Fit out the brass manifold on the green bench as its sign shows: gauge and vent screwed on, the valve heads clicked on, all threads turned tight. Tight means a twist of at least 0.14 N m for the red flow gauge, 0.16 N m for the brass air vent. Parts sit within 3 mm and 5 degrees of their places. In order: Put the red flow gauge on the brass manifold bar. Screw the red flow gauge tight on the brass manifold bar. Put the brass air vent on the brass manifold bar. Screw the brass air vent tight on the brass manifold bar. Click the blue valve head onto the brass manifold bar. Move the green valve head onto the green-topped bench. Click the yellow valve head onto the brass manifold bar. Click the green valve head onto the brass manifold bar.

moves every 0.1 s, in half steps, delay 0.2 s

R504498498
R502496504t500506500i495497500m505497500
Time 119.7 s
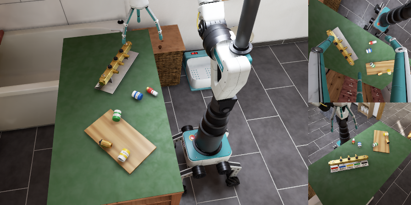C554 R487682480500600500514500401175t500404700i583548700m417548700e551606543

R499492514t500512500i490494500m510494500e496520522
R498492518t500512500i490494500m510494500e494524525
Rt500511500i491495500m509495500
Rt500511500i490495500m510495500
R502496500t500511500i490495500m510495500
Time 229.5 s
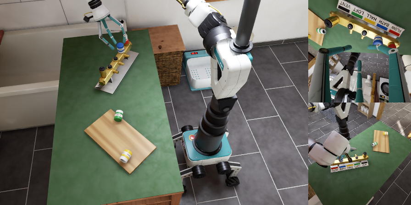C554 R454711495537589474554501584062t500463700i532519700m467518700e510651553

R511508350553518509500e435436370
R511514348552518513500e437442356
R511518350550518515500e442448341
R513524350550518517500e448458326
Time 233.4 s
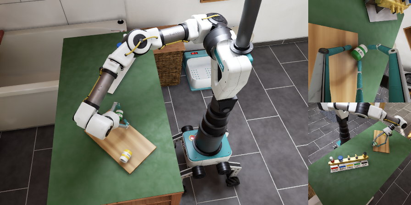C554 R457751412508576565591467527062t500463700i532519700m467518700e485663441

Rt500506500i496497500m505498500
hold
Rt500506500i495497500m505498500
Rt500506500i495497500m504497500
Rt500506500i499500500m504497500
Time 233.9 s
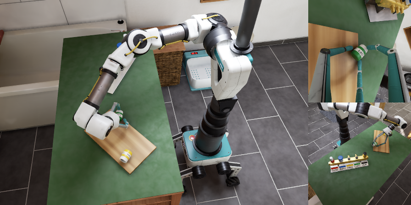C554 R457751412508576565591467527053t500468700i529517700m471517700e485663441

Rt500506500m504497500
Rt500506500m505498500
Rt500501500m505498500
Rt500505498i493495498m506496498
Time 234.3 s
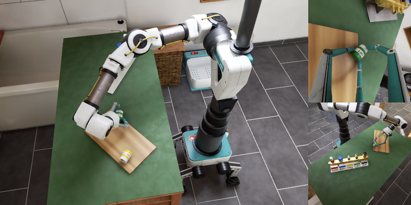C554 R457751412508576565591467527045t500475700i528517700m476514700e485663441

Rt500512496i482489495m515490495
Rt500516495i479488494m517488494
Ri483490495m517488494
R502490498m517487494
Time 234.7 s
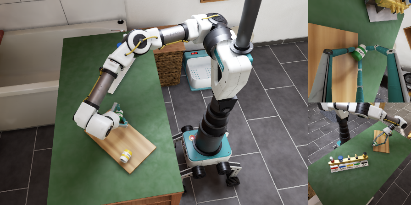C554 R457751412508576565591467527039t500477699i525515699m478514699e485663441

R504476498
R502448502494500501500t500515496i484490495m517486493
R501416510486500501500
R497390528474500501500t500517495i482489494m519485492
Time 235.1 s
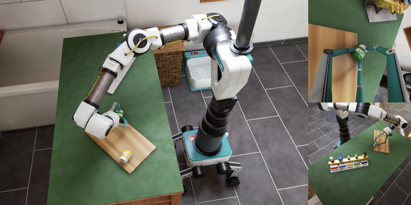C554 R457749411508576565591467527039t500477699i524515699m478514699e485663441

R495378549464500502500t500519494i479487493m521484491
R491380571454500501500t500521493i477486492m524482490
R489390588448500501500
R488404602442500502500
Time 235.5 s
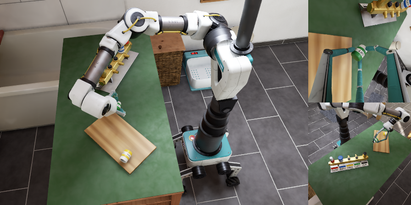C554 R456733416507585553591473532038t500477699i524515699m479513699e483649454

R485416610442498504500e524462733
R484428618440498504500t500520494m523481490e540488737
R484440622440498504500e556514736
R482452624438500504500
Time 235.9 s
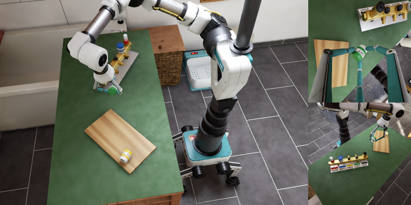C554 R453720428506596527591484538038t500478699i524515699m479513699e484636491

R483462626438500504500
R481472629438498506500
R481482631438498506500
R481492631438498506500
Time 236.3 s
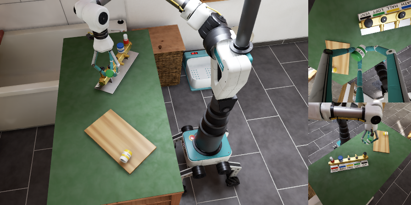C554 R450711447503600492591501542038t500478699i524515699m478513699e494641529

R481502631436500506500m523480490e616604635
R482518624436500506500
R483536614437500508500
R487554592444500508500
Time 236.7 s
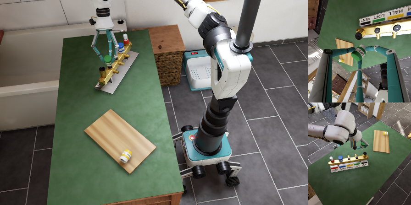C554 R446709469499588452590521538038t500477699i524515699m478513699e511658557

R492568561460500506500
R497566532478500504500
R501554512490500503500
R502536502
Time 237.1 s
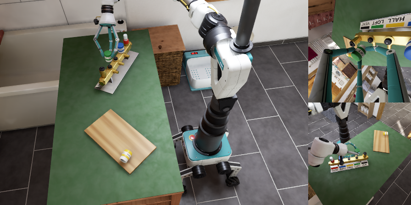C554 R443717482497570429589535530038t500477699i524515699m478513699e527672569

Ri478485492m522479490
hold
hold
hold
